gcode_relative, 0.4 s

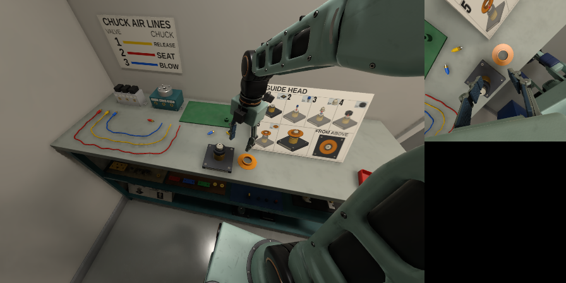R 375 183 143, 1 0 -100, -44 -90 -1, 70. Base. Camera -8 161 567, 61 22 -76, 34 -94 0

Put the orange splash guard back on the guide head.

G91 G1 X10.4 Y-40.5 Z-52.1 A-0.2 B-0.1 C42.3 S69.7
